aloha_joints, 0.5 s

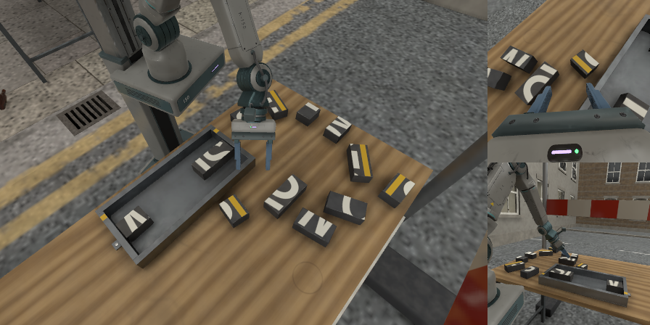R joints 7 30 -11 119 -83 23 124, 540 -250 106, 28 -57 -77, -90 -44 0, 68. Torso joints 542. Base. Camera 715 -597 698, -28 48 -83, 88 47 -2
[0.124, 0.518, -0.195, 2.080, -1.440, 0.403, 2.172, 0.62, 0.542, 0.000, 0.000, 0.000]

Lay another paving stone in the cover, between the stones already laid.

[0.190, 0.586, -0.179, 1.945, -1.776, 0.171, 2.156, 0.65, 0.542, 0.000, 0.000, 0.000]
